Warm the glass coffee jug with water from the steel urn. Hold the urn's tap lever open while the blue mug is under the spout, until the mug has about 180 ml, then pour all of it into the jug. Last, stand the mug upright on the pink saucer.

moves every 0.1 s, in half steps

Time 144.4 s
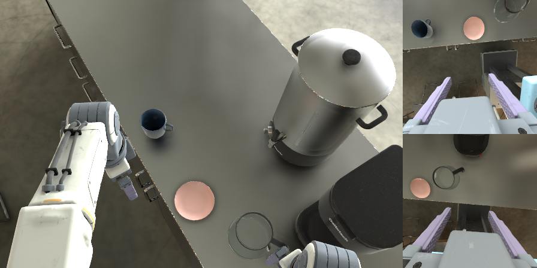C564 R546688261500600500553500415080e528601194 L463683312500600500553500415080e468592244

hold
L488500515504498504500
L472504537509494509500
L448504570518490518500
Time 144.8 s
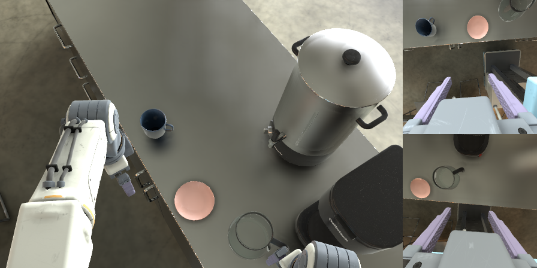C564 R546688261500600500553500415080e528601194 L461684315497600503555504416080e468592245

L426506600527486525500
L414502621533484528500
L411500631537484528500
L412494637541486527500
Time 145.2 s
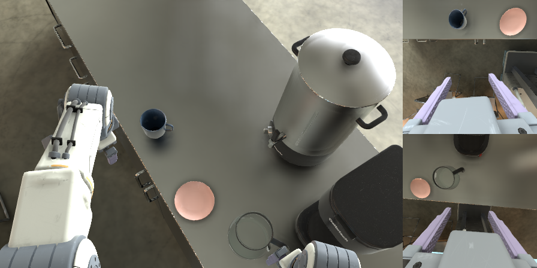C564 R546688261500600500553500415080e528601194 L447684335481596520559528424080e467593254

L416490639543490525500
L423486644546494521500
L429484647546496519500
L438484650549500516500
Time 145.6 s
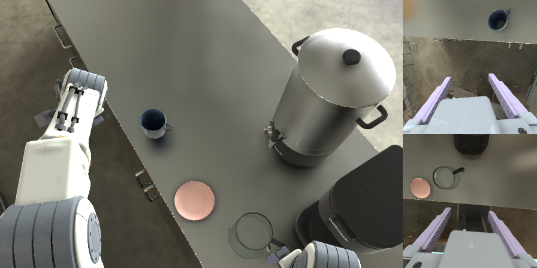C564 R546688261500600500553500415080e528601194 L434682359468585542557553437080e464597265

L446484653549504512500
L460488654551512508500
L474490658550518504500
L490498638544520499500
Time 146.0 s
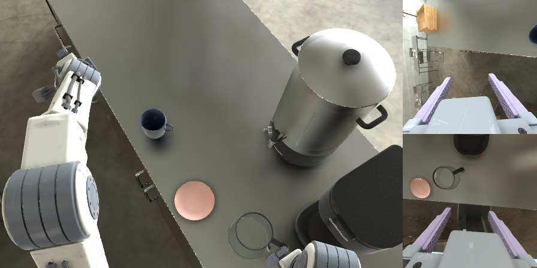C564 R546688261500600500553500415080e528601194 L427681385468568566551571451080e461604277

L502502605533520494500
L510506574523518493500
L511506558519516492500
L510508555517516494500
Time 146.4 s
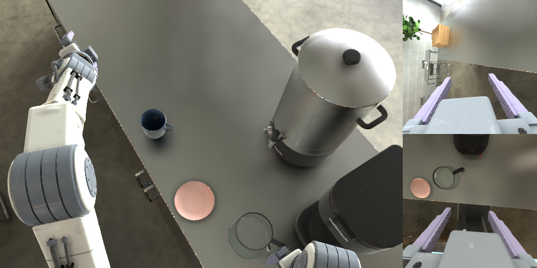C564 R546688261500600500553500415080e528601194 L429682399478559578550575457080e457610285

L512510556517516492500
L525526561516524486500
L541544565512534479500
L558570559507544473500
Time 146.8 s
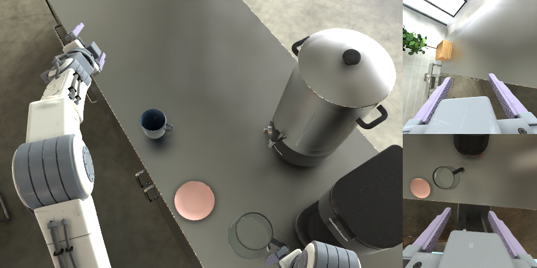C564 R546688261500600500553500415080e528601194 L433687409495553585550575456080e454616292

L568590540500548468500
L571606514490548465500
L572616488480548463500
L565624461470544464500
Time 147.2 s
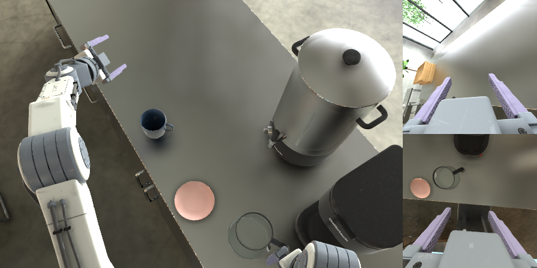C564 R546688261500600500553500415080e528601194 L445705412529556578549561438080e447630301

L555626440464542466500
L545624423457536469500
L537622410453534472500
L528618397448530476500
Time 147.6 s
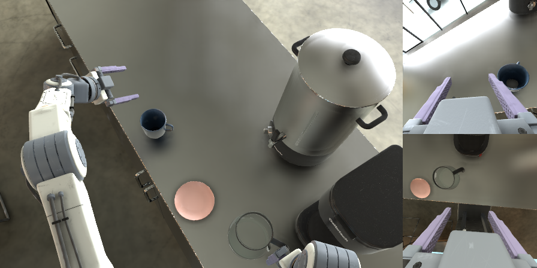C564 R546688261500600500553500415080e528601194 L453726399555565553542534416080e441644306

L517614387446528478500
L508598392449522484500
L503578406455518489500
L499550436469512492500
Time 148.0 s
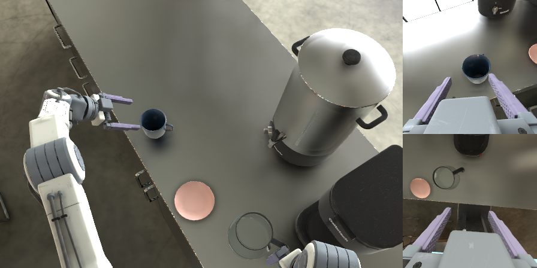C564 R546688261500600500553500415080e528601194 L454742381566570526532505405080e437656308

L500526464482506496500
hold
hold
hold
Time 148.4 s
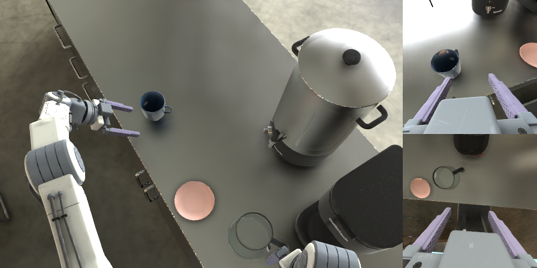C564 R546688261500600500553500415080e528601194 L454744378567571522531500405080e436659308

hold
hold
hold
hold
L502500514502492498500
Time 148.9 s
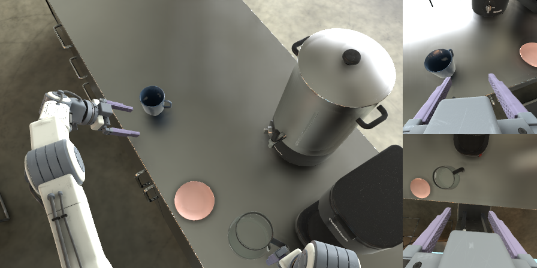C564 R546688261500600500553500415080e528601194 L454744378567571522531500405080e436659308

L505500529504484496500
L507500545505472494500
L504500555507462493500
L499500560505456491500
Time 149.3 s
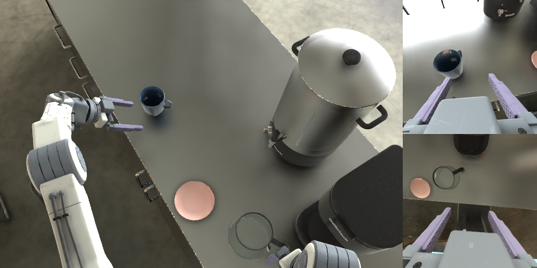C564 R546688261500600500553500415080e528601194 L455744385566568532543501410080e437658309

L493500558505454491500
L491502547503460492500
L490502535500468496500
L492502521500480498500
